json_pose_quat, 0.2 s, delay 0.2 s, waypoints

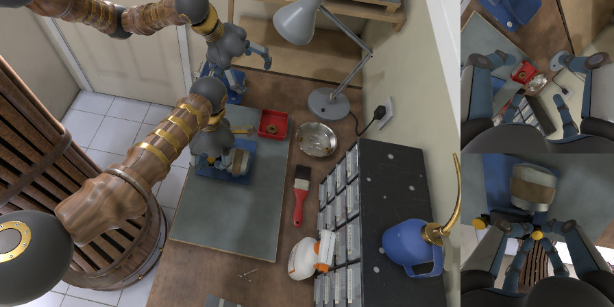R 475 341 135, 0 -1 -100, -17 -98 0, 30, tips 0 -25 179, 25 0 179, 0 25 178, -25 0 178. L 415 619 240, 36 41 -84, -46 86 22, 119, tips 0 69 179, 69 0 179, 0 -69 179, -70 0 179. Camera 722 25 876, -24 43 -87, 83 55 4
{"right": {"position": [0.475, 0.341, 0.135], "rotation": [0.003, 0.996, -0.088, 0.000], "gripper": 0.030, "thumb": [0.000, -0.025, 0.179], "index": [0.025, 0.000, 0.179], "middle": [0.000, 0.025, 0.178], "ring": [-0.025, 0.000, 0.178]}, "left": {"position": [0.415, 0.619, 0.240], "rotation": [0.230, -0.206, 0.936, 0.166], "gripper": 0.119, "thumb": [0.000, 0.069, 0.179], "index": [0.069, 0.000, 0.179], "middle": [0.000, -0.069, 0.179], "ring": [-0.070, 0.000, 0.179]}}

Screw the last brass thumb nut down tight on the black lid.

{"right": {"rotation": [0.002, 0.995, -0.097, 0.001], "gripper": 0.020, "thumb": [0.000, -0.019, 0.179], "index": [0.018, 0.000, 0.179], "middle": [0.000, 0.020, 0.179], "ring": [-0.020, 0.000, 0.179]}, "left": {"position": [0.416, 0.618, 0.241], "rotation": [0.229, -0.207, 0.936, 0.167], "thumb": [0.000, 0.070, 0.179]}}
